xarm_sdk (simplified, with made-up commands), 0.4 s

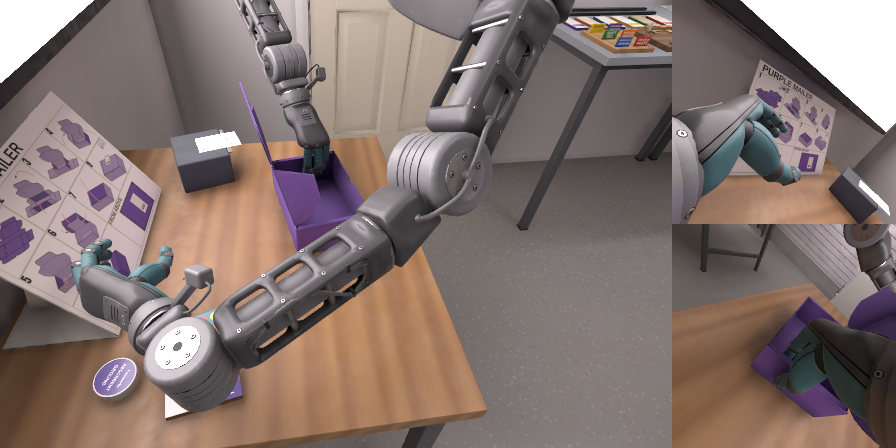R 288 45 770, -1 0 -100, -14 99 0, 3, tips 16 35 124, 20 54 126, 5 52 125, -13 50 122. L 629 297 875, -15 -93 -32, -95 23 -20, 60, tips 15 -10 124, 21 -84 126, 4 -84 126, -12 -85 121. Base. Camera 501 725 1275, -26 -67 -69, -94 34 2
right.set_servo_cartesian([287.7, 45.4, 770.4, -180.0, -0.6, -172.0])
right.set_gripper_position(30)
right.move_thumb(16.0, 34.9, 123.8)
right.move_index(20.4, 54.1, 125.5)
right.move_middle(4.6, 52.4, 124.6)
right.move_ring(-13.1, 49.6, 121.7)
left.set_servo_cartesian([628.9, 297.5, 874.9, -148.0, -67.7, -133.4])
left.set_gripper_position(528)
left.move_thumb(15.1, -9.5, 124.3)
left.move_index(21.2, -83.9, 125.5)
left.move_middle(4.0, -84.5, 125.7)
left.move_ring(-12.4, -85.3, 121.4)
base.move(0.0, 0.0, 0.0)

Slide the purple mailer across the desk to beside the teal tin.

right.set_servo_cartesian([349.9, 48.1, 769.9, -179.5, -0.2, -175.7])
right.set_gripper_position(0)
right.move_thumb(18.0, 66.9, 108.8)
right.move_index(19.5, 34.1, 116.3)
right.move_middle(4.9, 45.9, 120.3)
right.move_ring(-12.1, 44.6, 119.7)
left.set_servo_cartesian([628.8, 297.4, 874.8, -148.0, -67.8, -133.4])
left.set_gripper_position(532)
left.move_thumb(15.2, -9.2, 124.3)
left.move_index(21.2, -84.1, 125.6)
left.move_middle(4.0, -84.7, 125.8)
left.move_ring(-12.4, -85.1, 121.3)
base.move(0.1, 0.0, 0.0)
